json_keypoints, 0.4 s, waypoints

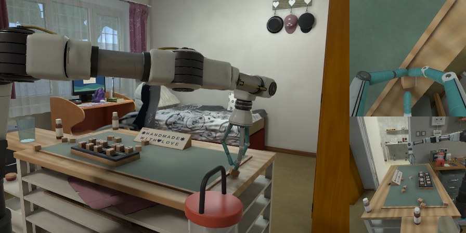R 626 -503 43, -6 11 -99, 3 -99 -11, 26, tips 0 -7 200, 5 4 199, -39 22 199. Base. Camera -362 -863 398, 84 52 -17, 53 -85 0
{"arm": {"points": [633.5, -516.4, 162.4, 625.6, -480.2, 46.0, 627.1, -525.9, 40.8], "thumb": [0.0, -7.0, 199.8], "index": [5.5, 3.6, 199.2], "middle": [-38.8, 22.1, 199.2]}, "base": [0.0, 0.0, 0.000]}

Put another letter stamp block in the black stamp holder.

{"arm": {"points": [629.3, -519.4, 141.4, 621.9, -482.7, 25.1, 623.2, -528.5, 19.7], "thumb": [0.0, -7.3, 199.7], "index": [5.4, 3.2, 199.2], "middle": [-38.9, 22.1, 199.1]}}
